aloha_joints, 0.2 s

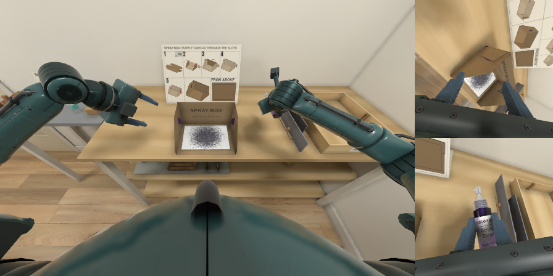R joints 60 46 -62 110 24 -89 35, 579 -260 936, 72 -28 -64, 9 -87 48, 29. L joints 48 59 -36 124 70 -75 -79, 475 197 974, 52 -39 -76, 56 -52 65, 70. Torso joints 341. Base. Head 0 49. Camera 107 0 1266, 66 0 -75, 0 -100 0
[0.834, 1.026, -0.635, 2.166, 1.221, -1.307, -1.378, 0.64, 1.052, 0.802, -1.077, 1.920, 0.412, -1.549, 0.607, 0.27, 0.341, 0.000, 0.000, 0.000, 0.000, 0.849]

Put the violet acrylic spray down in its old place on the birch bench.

[0.835, 1.025, -0.636, 2.165, 1.220, -1.308, -1.378, 0.64, 1.010, 0.826, -1.011, 1.804, 0.614, -1.455, 0.639, 0.00, 0.341, 0.000, 0.000, 0.000, 0.000, 0.846]
